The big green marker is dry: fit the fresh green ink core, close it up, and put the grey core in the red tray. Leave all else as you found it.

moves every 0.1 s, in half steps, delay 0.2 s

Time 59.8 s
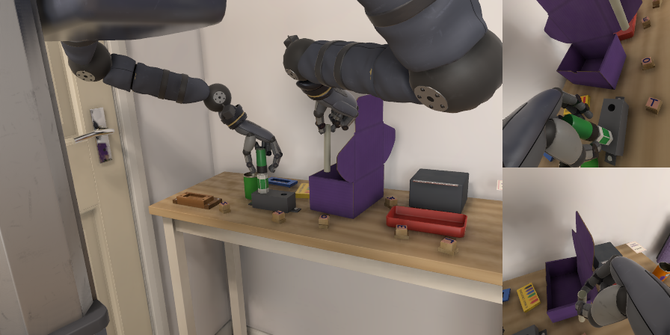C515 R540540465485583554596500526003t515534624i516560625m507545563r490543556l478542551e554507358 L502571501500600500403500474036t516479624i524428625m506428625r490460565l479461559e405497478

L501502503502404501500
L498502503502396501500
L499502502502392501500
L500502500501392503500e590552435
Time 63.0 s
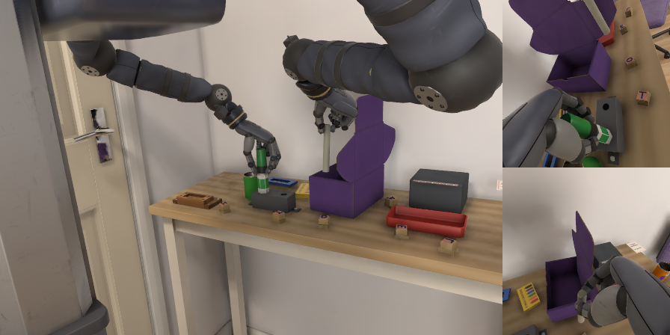C515 R539540465485583554596500526004t516534624i516560625m507545563r490543556l478542551e554507358 L501571502499600500402499518020t515471624i524437625m506435625r490457556l478458551e412491484

L503498499498600499500
L503498499500604500500t500485496
L504498498499596502500t500493498i500504499m500503499
L504498498499578502500t500501500i500499500m500499500
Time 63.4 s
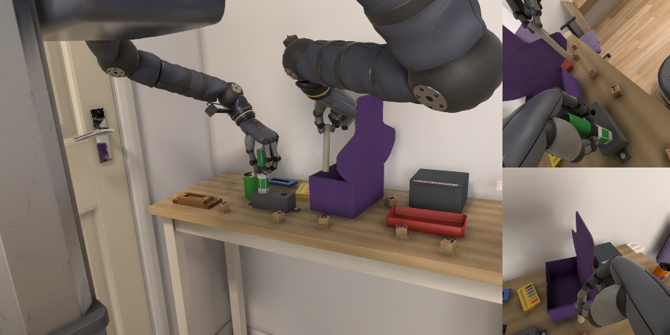C515 R539540465486583554596500526004t516534624i516560625m507545563r490543556l478542551e554507358 L501571502501600501436500576020t515471624i524437625m506435625r490457556l478458551e430492485

Rt500507498 L501498498499534502500t500502500i500498500m500498500
L501498498499480502500t499502500i500497500m500497500
L498500499499436502500t499503500i500497500m500496500e427506508
L498500499500410500500t500505500i500494500m500495500r500502502l500501502
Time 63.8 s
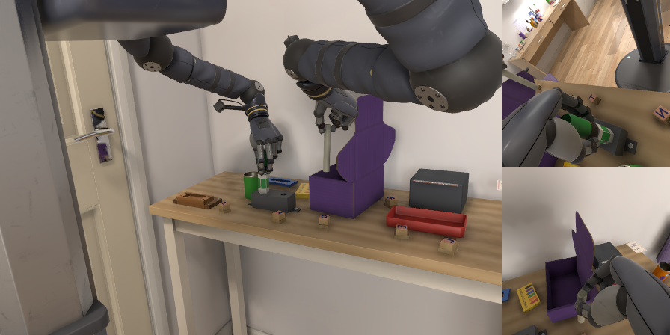C515 R540540465485583554596500526003t516534624i516560625m507545563r490543556l478542551e554507358 L502571502500600500470500595024t516474624i524435625m506433625r489457556l478458551e440491484

L497500498500402500500r500501504l501502503
L498500499500402500500t500503500r500502507l501502505
L501500498500408500500l501501503
L501498498500422500500i500499500r500500504e441486501
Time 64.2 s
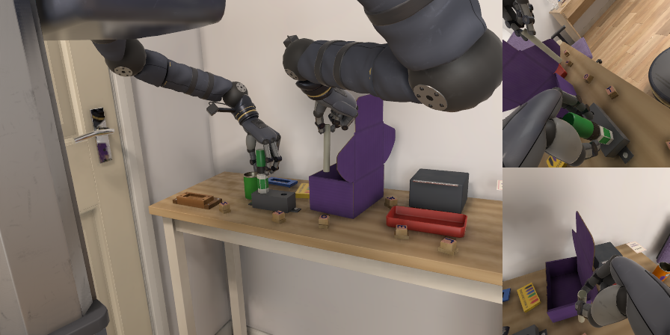C515 R539540465485583554596500527003t515534624i516560625m507545563r490543556l478542551e554507358 L501571502499600500418499558034t515478624i524429625m506428625r490458559l478460553e418492484

L501500498500434500500r500500502l500500502
L500500500501438498500r500500502e470502491
L499500497501440498500r500500502
L499500497500440500500l501500502
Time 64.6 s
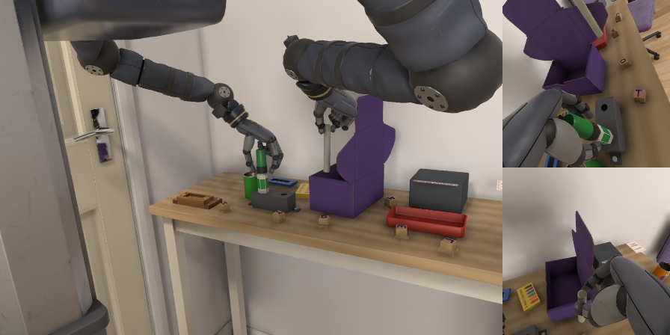C515 R540540465485583554596500526003t515534624i516560625m507545563r490543556l478542551e554507358 L501571502499600500400499505036t515479624i524428625m506428625r490459564l478461557e408490483

L501500498500440500500r500501501
L503500499500430500500
L502500501500414500500
L501500503502402501500
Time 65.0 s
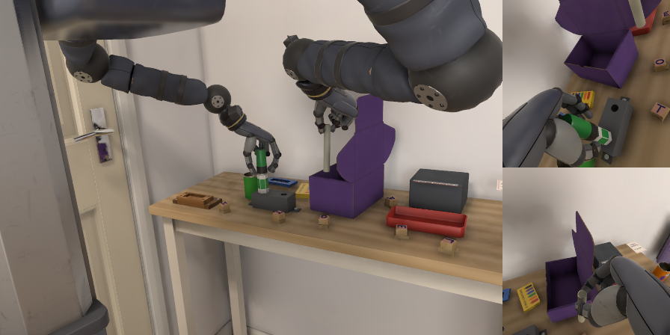C515 R539540465485583554596500526003t515534624i516560625m507545563r490543556l478542551e554507358 L501571501500600500408499460036t515479624i524428625m506428625r490460566l479461559e405498476

L498500503502396501500
L499500502502392501500
L500500500502392501500e588552441
L501500498501394503500
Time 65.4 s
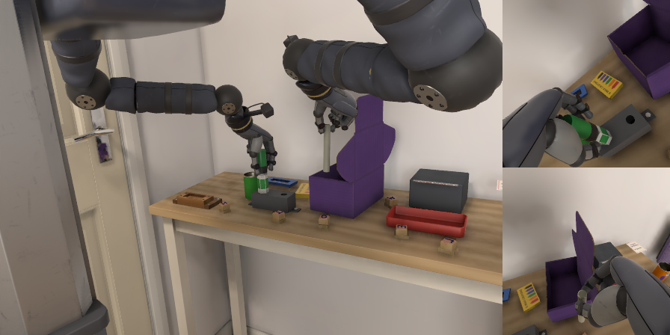C515 R539540465485583554596500526003t515534624i516560625m507545563r490543556l478542551e554507358 L501571502501600500459500409036t515479624i524428625m506428625r490460566l479461559e414514461

L502500501501394503500
L501502498499402502500t500495500i500505500m500504500
L502500497499420502500
L502500497501444503500t500495500i500505500m500504500
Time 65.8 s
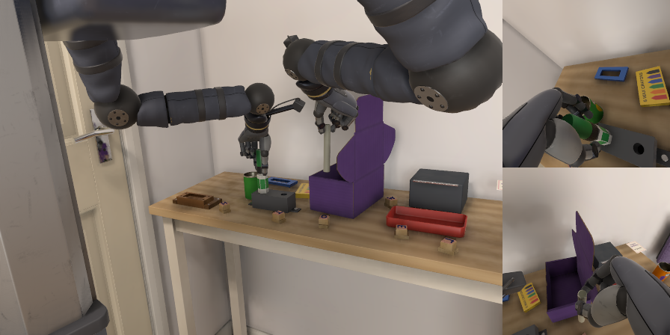C515 R540540465485583554596500526003t515534624i516560625m507545563r490543556l478542551e554507358 L501571502501600500536500407036t515479624i524428625m506428625r490460566l479461559e436519451

L501500498501474503500t500495500i500505500m500504500
L500500500499494502500t500496500i500505500m500504500e507494507
Lt500495500i500505500m500501500
L498500499t500498499i500501500
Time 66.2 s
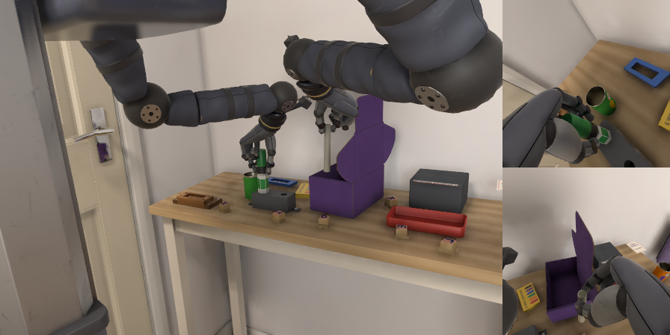C515 R540540465485583554596500526003t515534624i516560625m507545563r490543556l478542551e554507358 L502571502500600500565500424024t515473625i524435625m506433625r490460566l479461559e444518449

Lt500491498i499503499m500503499r500500499l500500499
Lt501487496i499505498m500506498r500500497l500500497
Lt501490497m500505498
L500500500500506500500t501489497m500506498r500500497l501499497
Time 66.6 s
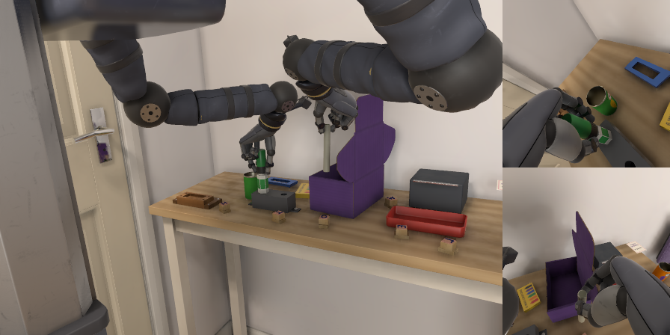C515 R540540465485583554596500526003t515534624i516560625m507545563r490543556l478542551e554507358 L501571502500600500565500424022t515471624i524436626m506433625r490460565l479461559e444518450

L500500500500528500500r500500497
L500500500500556500500l501499498
L499500502500582500500r500500497l500500498
L498498499498598499500e396490536
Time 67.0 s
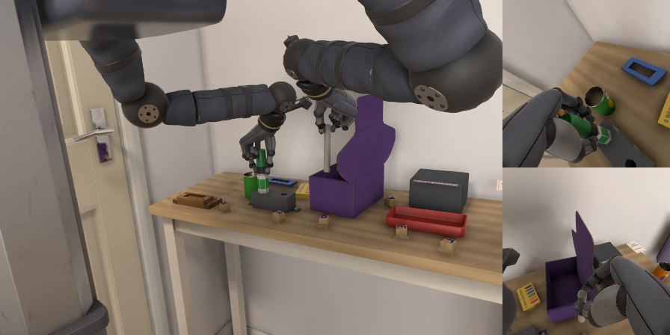C515 R540540465485583554596500526003t515534624i516560625m507545563r490543556l478542551e554507358 L502571502499600500553500415021t516471624i524436625m506434625r490460561l479460555e438519451

L498498499498604499500t500488497i499506499r500499497l500500498
L500500500501604498500t500487496i499506498m500506498l500499498e400462555
L500500500499606497500t500485496i498507498m500507498
L500500500498606499500t500484495m500507497r500499499l500499499
